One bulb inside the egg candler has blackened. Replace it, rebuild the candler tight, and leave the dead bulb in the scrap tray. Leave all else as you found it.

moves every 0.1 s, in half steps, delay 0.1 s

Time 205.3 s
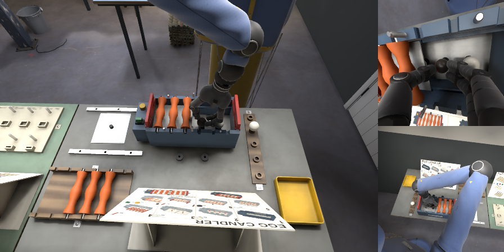C556 R512667372477597502584521450023t500477676i515522678m485522678e445523380

R494504502481596484500
R496504501486596483500
R496504501487594485500e422538533
R498504501492564491500
R504500502496524495500
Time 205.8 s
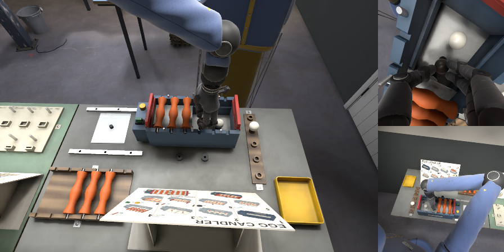C556 R510668372491600504528506404023t500477676i515522678m485522678e427531387

Ri500500501
hold
hold
R501500502501496502500i500499500m500499500
R501500502501486502500t500505499i500496499m500496499
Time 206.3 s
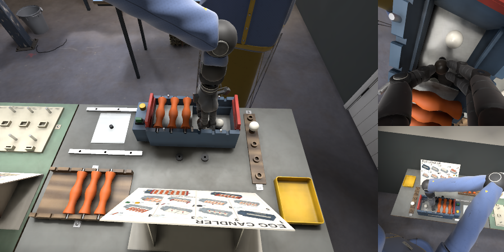C556 R511668372491600503530506405023t500477676i515522678m485522678e426531387

R504498502505454506500
R506498500510418512500i500495499e560472475
R508500501514404517500m500496499
R508500501517402520500m500497499
R507500502520402517500e574476473
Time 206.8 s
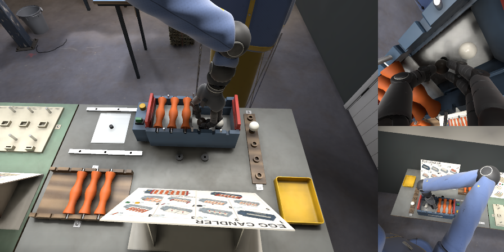C556 R512668372476597502587523456019t500478676i515521678m485520678e442525381

R504500502523404512500
R501500502524408503500i500497499e527484495
R498500501521410497500
R497500500519414491500
R497500500518418487500e457492521
